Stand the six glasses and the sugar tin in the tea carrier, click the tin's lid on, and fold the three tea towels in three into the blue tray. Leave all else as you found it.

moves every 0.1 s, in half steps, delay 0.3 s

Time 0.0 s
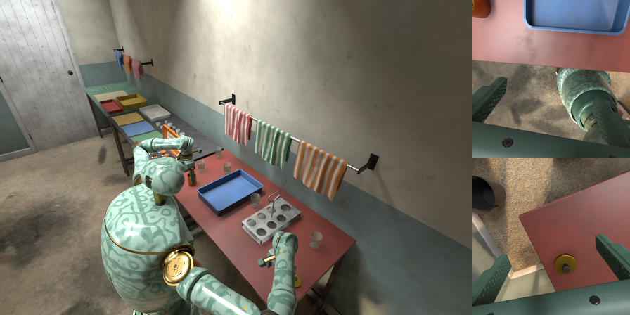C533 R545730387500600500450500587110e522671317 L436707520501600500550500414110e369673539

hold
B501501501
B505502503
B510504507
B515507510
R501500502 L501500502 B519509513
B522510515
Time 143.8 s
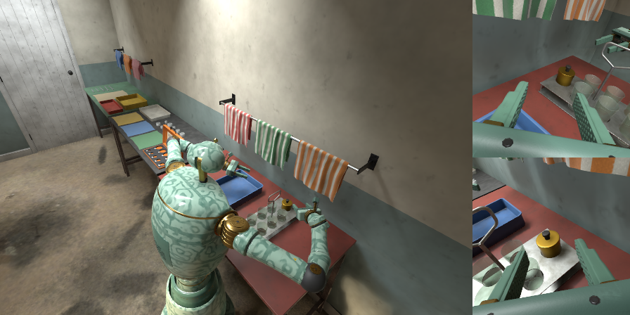C533 R588722483489537592599500512061e566693366 L523720547594520473472500404059e405686579

hold
hold
hold
hold
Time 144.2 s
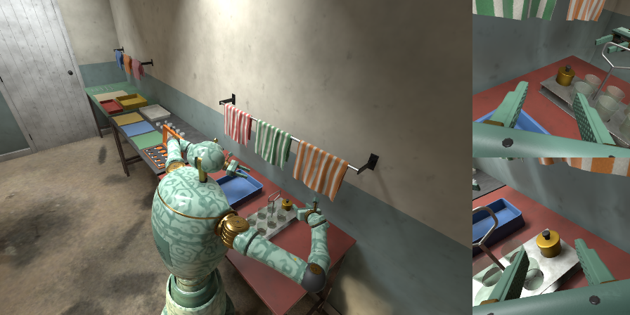C533 R588722483489537592599500512061e566693366 L523720547594520473472500404059e405686579

R499498498 L499496498
R499488498 L499488498
R498474499e495490497 L499476498e497482497
R498462499e493480498 L498464499e494472493
R498452499e492472500 L497450497e493462492
R498444499e492468500 L497444497e493458492
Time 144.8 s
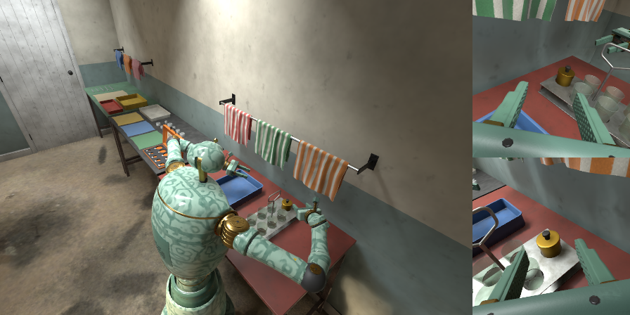C533 R588722483489537592599500512061e566693365 L523719547594520473472500404059e405685579

R500444500e492466500 L499444498e493458492
R500448500e494464500 L500448500502500499500e493466492
R499456498e494466502 L500458500e494476493
R500458500e494468502 L499460498e494478493
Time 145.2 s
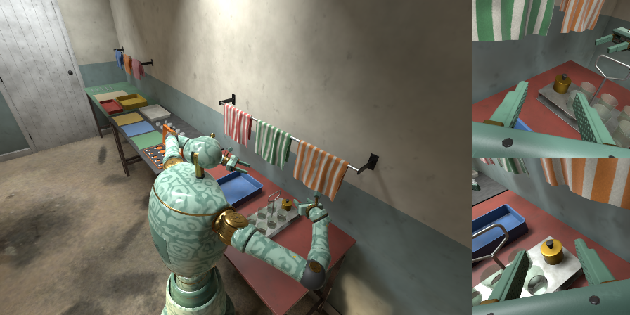C533 R588712483489537592599500512061e564687365 L523709547594520473472500404059e403678577

R500460500e494468502 L499458498e496472493
R500458500e494466502 L500456500e496466493
R500454500e494466502 L500456500e498464494
R500460500e494468502 L498460501e498468494
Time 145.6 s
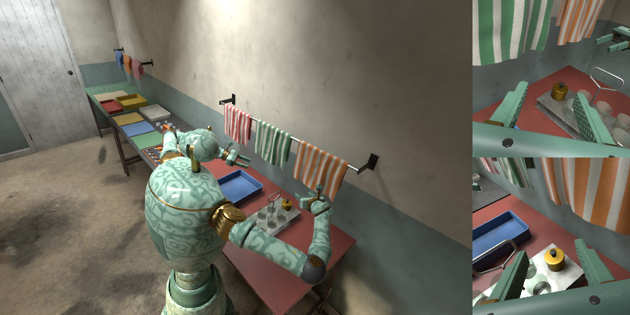C533 R588702483489537592599500512061e563680366 L523699547594520473472501404059e402671575

R500462500e494470502 L498462501e496472495
R500462500e494470502 L500462500e493490492
R500460500e494470502 L500460500e490522486
R500462500e495472504 L501464502499500502500e489534484
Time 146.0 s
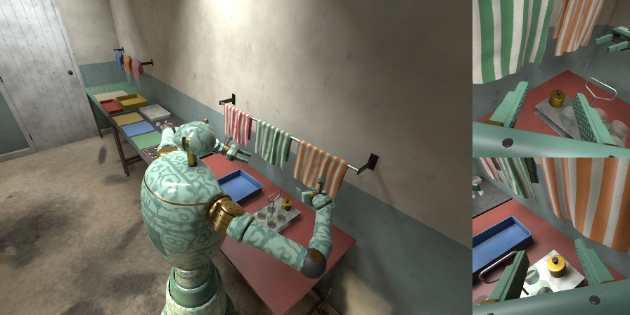C533 R588693483489537592599500512061e562673366 L523690547594520473472501404059e401664574

R500470500e495476504 L499472504e494516485
R500482500e495484504 L501480502e499502488
Re497496503 Le500506492
hold
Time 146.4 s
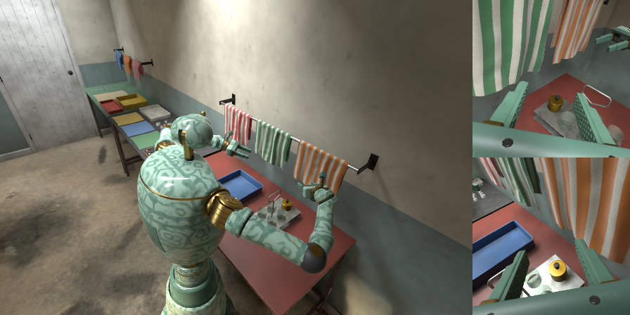C533 R588685483489537592599500512061e561667367 L523682547594521472472500404059e400666572

hold
hold
hold
B500501500
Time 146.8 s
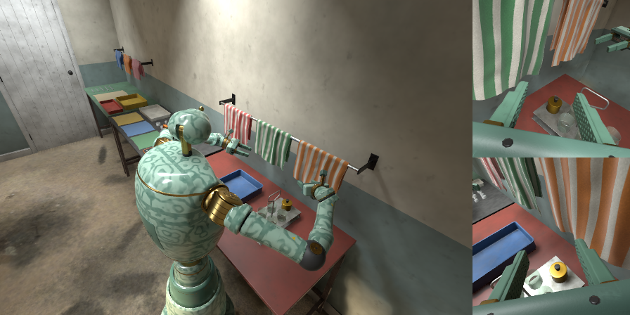C533 R588683483489537592599500512061e560665368 L523680547594521472472500404059e400667570

B500505500
B500512500
R497498503 B500520500
B500528500
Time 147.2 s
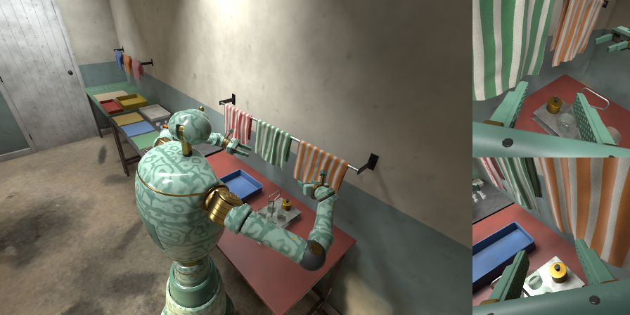C533 R588683483489537592599500512061e560665368 L523680547594521472472500404059e399667570

B500535500
B501540500
B501546500
B500551500
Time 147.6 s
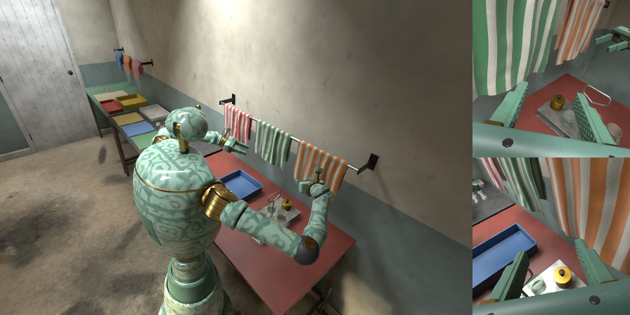C533 R583683489489537592599500512061e555665374 L519680553594521472472500404059e394667576

B500556500
B501558500
B501559500
B500559500
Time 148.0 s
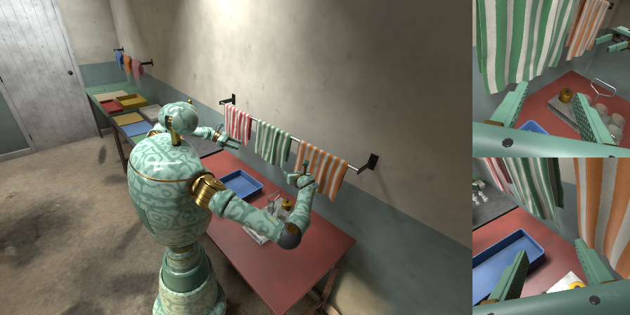C533 R572683504489537592599500512061e543665389 L507680568594521472472500404059e383667591

B500559500
B500558500
B501555500
B501551500
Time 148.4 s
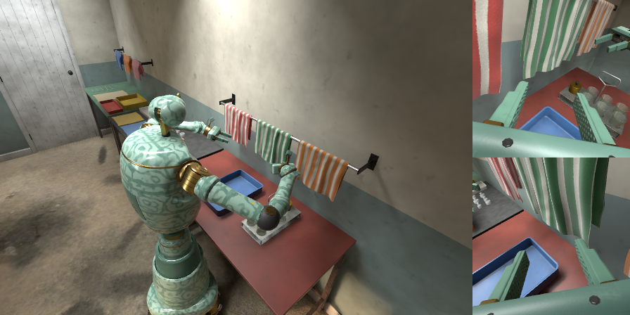C533 R556683524489537592599500512061e528665409 L491680588594521472472500404059e367667611

B500547499
B500542499
B500535500
B500528501
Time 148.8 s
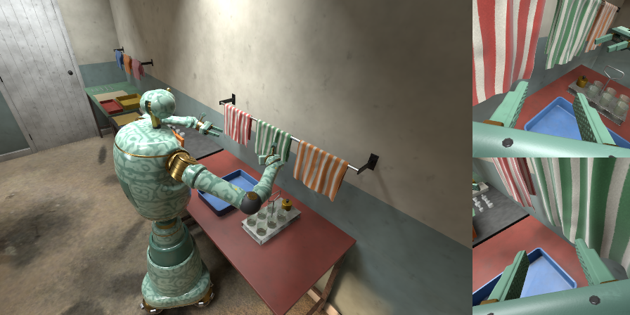C533 R542682543489537592599500512061e514665427 L477680607594521472472500404059e353667629

B500521500
B500512500
hold
hold
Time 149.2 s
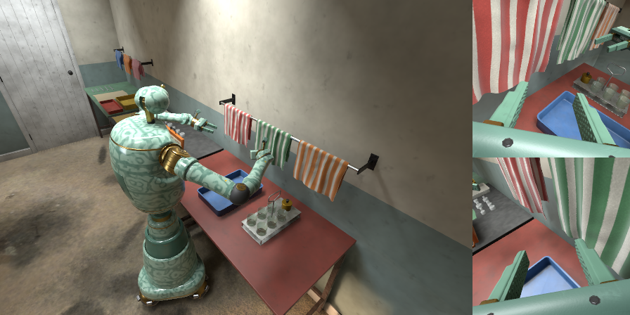C533 R532682555489537592599500512061e504665439 L467680619594521472472500404059e343667641

hold
hold
hold
hold
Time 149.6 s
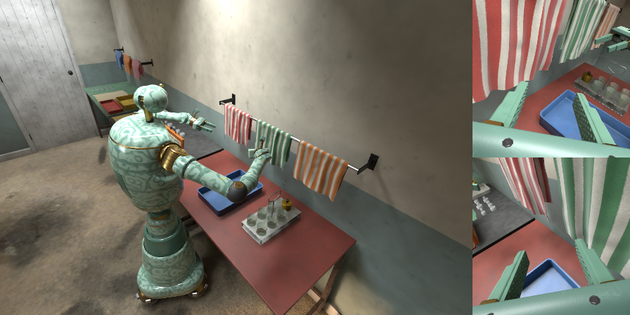C533 R530682557489537592599500512061e502665442 L465680621594521472472500404059e341667644

hold
hold
L501498502502500499500
L501498510509498495500
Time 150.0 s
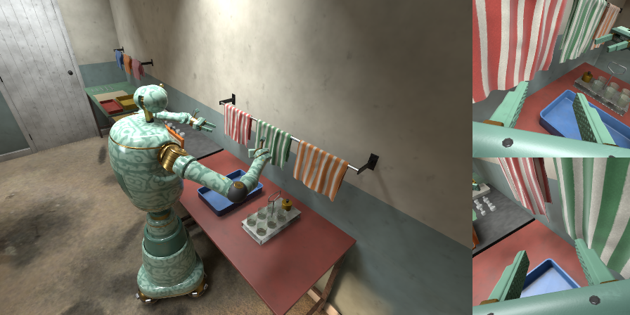C533 R530682557489537592599500512061e502665442 L465680621594521472472500404059e342667644

L505496517516496491500
L507492525524496489500
L508488533533496486500
L508486541542494481500
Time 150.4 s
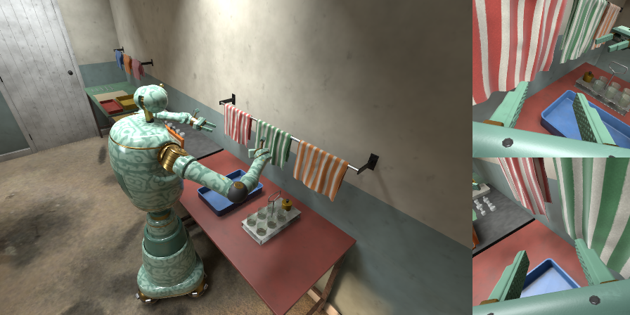C533 R530682557489537592599500512061e502665441 L466680622594520473472503404059e342667644

L509482545550492479500
L510478547558492477500e502498501
L508474548564494475500e502494501
L505472546570496475500
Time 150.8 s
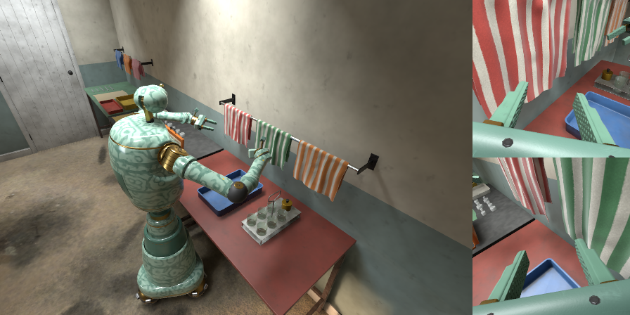C533 R530682557489537592599500512061e502665441 L467678629597516481477528407059e342667644

L502472541576496476500
L500472535580498474500
L500474527584500475500e502506499
L497480520587502478500e502508499
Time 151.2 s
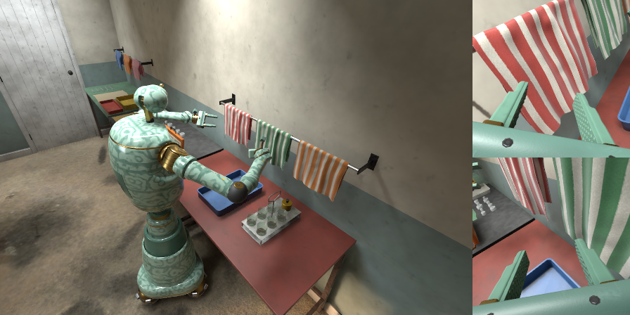C533 R530682557489537592599500512061e502665441 L469673638599505490490570429059e342667644

L495490510588504480500e504508499
L493496504591506482500e502504499
L491508498590510486500e502504499
L491522496589512491500e502502499
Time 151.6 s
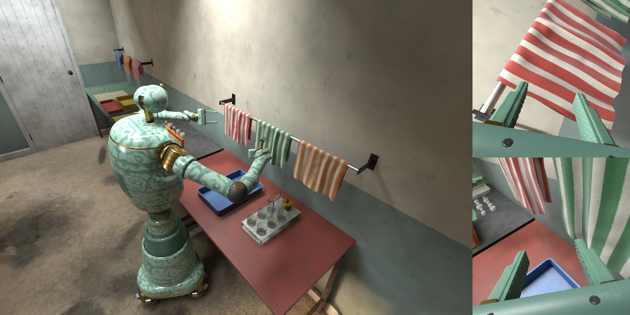C533 R530683557489537592599500512061e502665441 L469668644599493490505598483059e342667644

L491532496586512496500e502502499
L489542499583512499500e502502499
L488548501577514500500e502502499
L485550505572516504500e502500501
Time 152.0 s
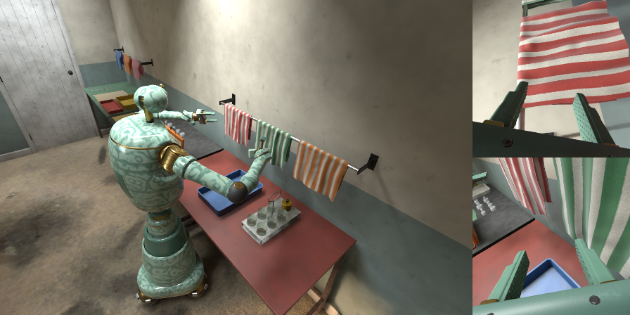C533 R530682557489537592599500512061e502665441 L468669645597493479517587547059e343668644

L484552509564514506500e502500501
L485552513559514508500e500498500
L484550515553512510500e500498500
L484544515545512510500e500500500
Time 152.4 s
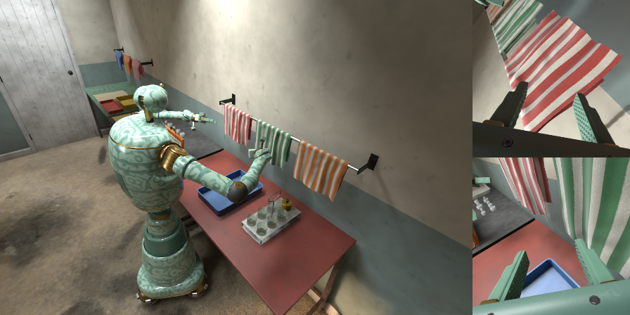C533 R530683557489537592599500512061e502665441 L465679645595508469524547585059e343668644

L486538515534510509500
L489528512527508507500
L492520509518504505500
L495510506511502503500
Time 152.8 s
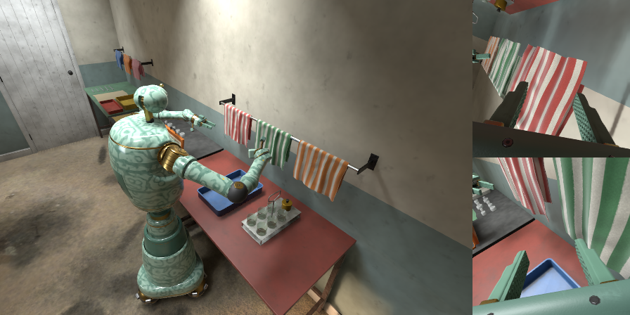C533 R530683557489537592599500512061e502665441 L462690648591526468530513595059e343669644

hold
hold
hold
R495502506
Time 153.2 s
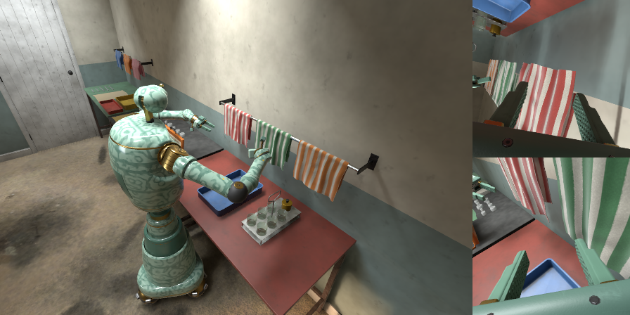C533 R530682557489537592599500512061e502665441 L460695650589534469533500594059e343668644

R492506515
R485510527
R480516537502500499500 L498500501
R473522550
R469524557
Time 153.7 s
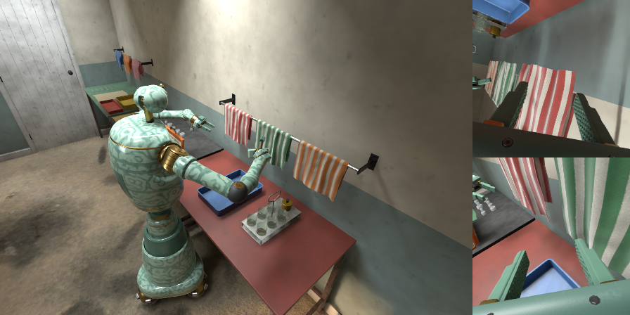C533 R530683558489537592599500512061e503666442 L460695650589534469533500594059e343668644

R466524560502500501500
R466526562
R468526561
R467524560502502499500
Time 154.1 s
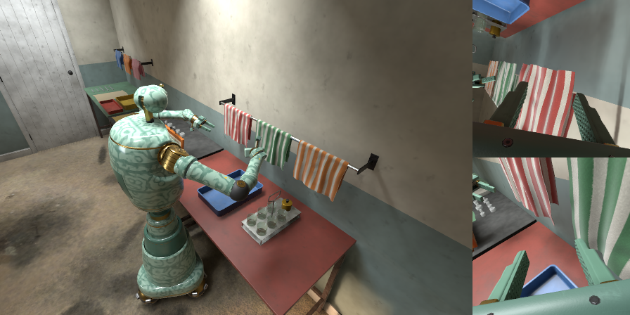C533 R524688568489536592599500512061e504669449 L460695650589534469533500594059e343668644

R472522552
R475518543
R482512530
R489508518
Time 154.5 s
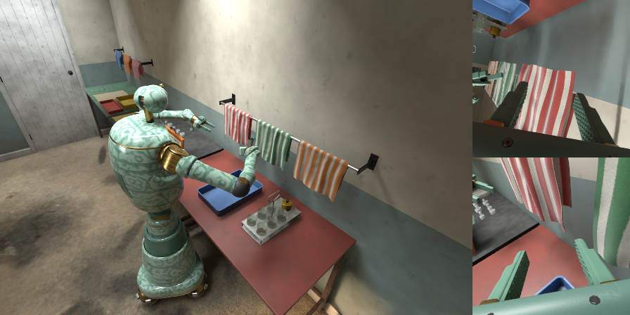C533 R517693582489535593599500512061e506673460 L460695650589534469533500594059e343668644

R496504507502500499500
hold
hold
hold
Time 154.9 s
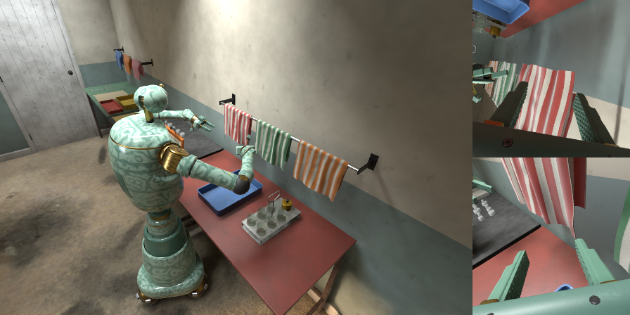C533 R513696589489535593599500511061e507675466 L460695650589534469533500594059e343668644

R501500504 L506500498
R504500507 L513502500
R510502514 L523506501
R514504521 L532508503
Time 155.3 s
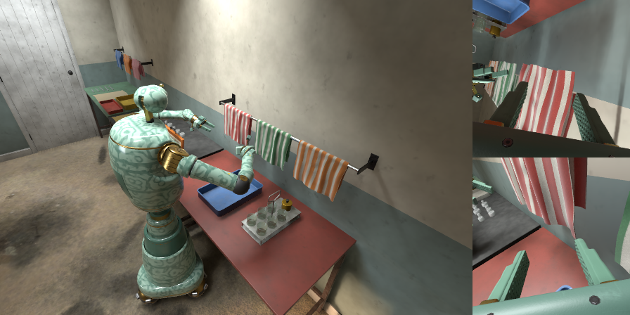C533 R513697589489534593599500511061e506676466 L460695650589534469533500594059e343668644

R517506528 L541508505
R518508534 L545510505
R516510535 L547512503
R510510535 L546512499
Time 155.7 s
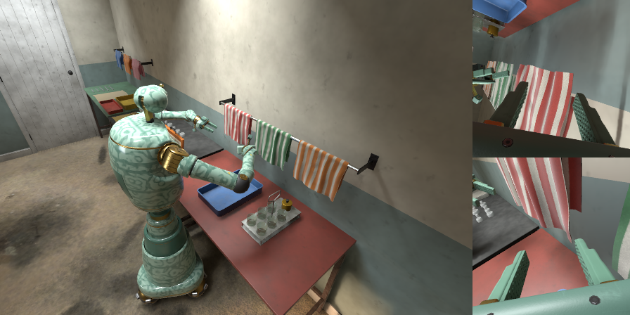C533 R516697593489534593599500512061e506677469 L466696651589534468534500594059e348669644

R504510534 L543512496
R499510534 L540512493
R497510532 L538512489
R497512532 L536512487
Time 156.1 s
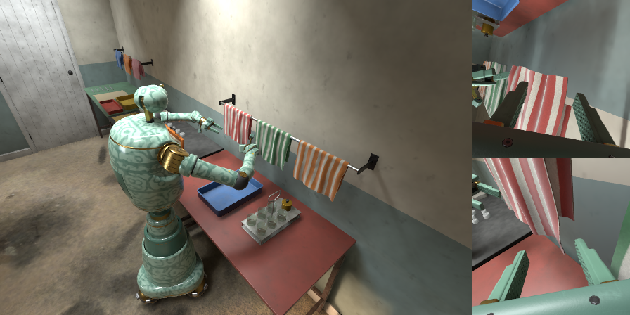C533 R519700601489534593599500512061e506679478 L476699651588534468534500594059e358672644

R498510528 L532512489
R496508522 L526510490
R498504515 L519508492
R498502509 L511504495
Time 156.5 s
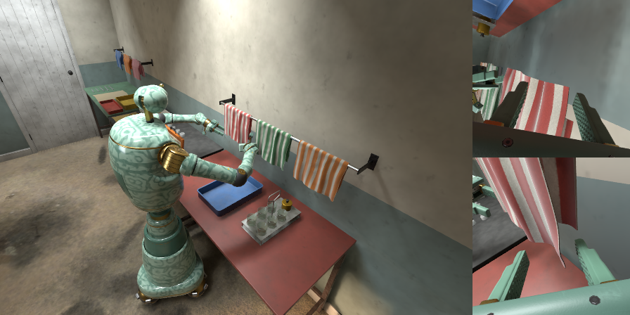C533 R518702608489534593599500512061e504680485 L484702649589534468534500594059e366675643

R499500504 L505502496
R498500501
hold
hold
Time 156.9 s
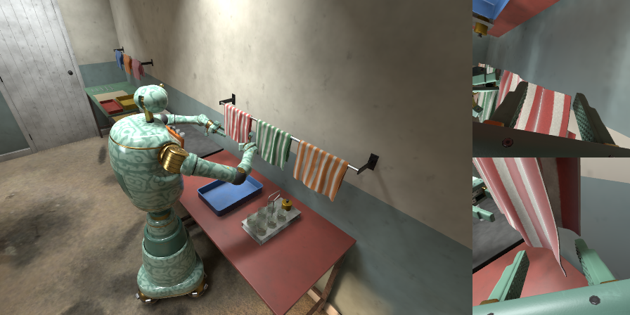C533 R518703611489534593599500512061e503681489 L488703648589534468533500594059e371676642

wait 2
R500500500500500500460 L500498500500500500460
R500498500500500500460 L500498500500500500460
R498498501500500500460 L499498498500500500460
R498498499500500500475 L498498499500500500476
hold
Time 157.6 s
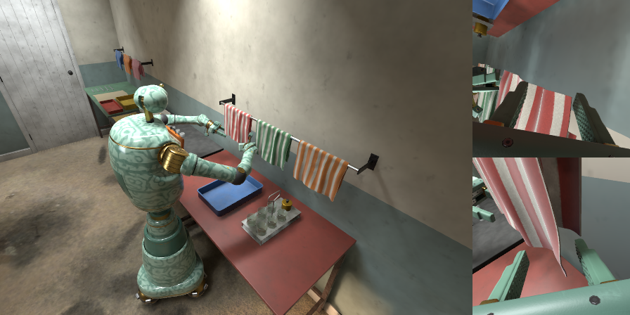C533 R518703611489534593599500511056e503681490 L488703647589534469533500594055e371676642

hold
hold
hold
hold
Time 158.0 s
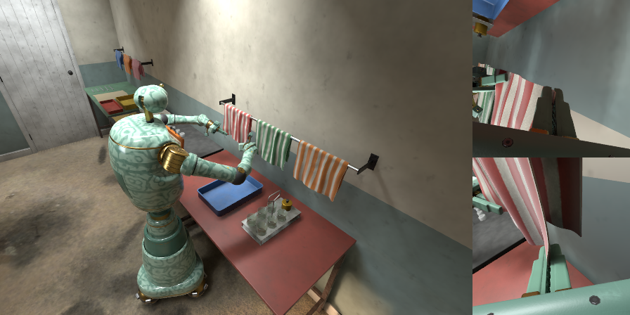C533 R518703611489534593599500511002e503681490 L488703647589534469533500594002e371676642

hold
hold
hold
R494498495499500502500 L494498495499500502500
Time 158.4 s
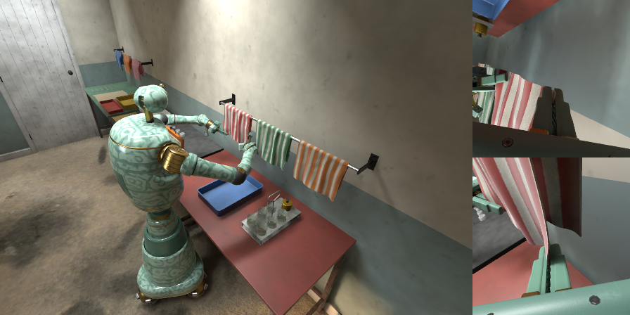C533 R518703611489534593599500511002e503681490 L488703647589534469533500594002e371676642

R488496489495500506500 L486496489495500506500
R477490480492500509500 L476490482492500509500
R466486470489500512500 L465486475491500513500
R456482463488500516500 L455482467488500516500
R450482458487500519500e518462463 L449480463485500519500
R448482457485498519500 L446480459483502520500
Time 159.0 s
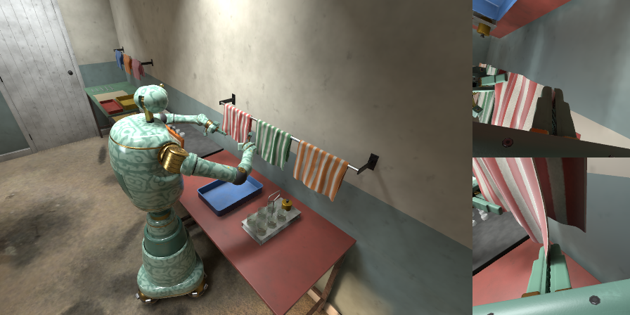C533 R515703609488537592599504511002e505679487 L486703646587536468533504594002e368674643

R447480455483498520500 L446480459483502520500
R447476455483498522500 L446474459485500519500
R450468456483500522500 L448468459485500521500
R452458458483500520500 L451458460483502522500
